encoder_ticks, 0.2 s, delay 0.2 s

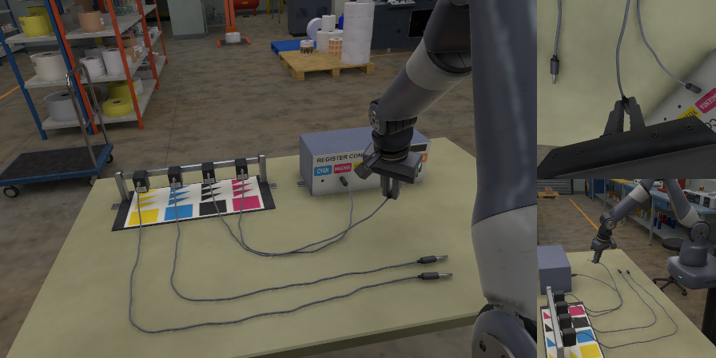R joints 8 42 89 -19 36 54, 557 -116 93, 21 -23 -95, 74 68 0, 12. Torso joints 544. Base. Camera -51 247 545, 85 -11 -52, -16 -99 -5
2143,2526,3064,1828,2457,2658,12,544,0,0,2048

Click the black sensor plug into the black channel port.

2197,2566,2984,1957,2444,2298,0,544,0,0,2048
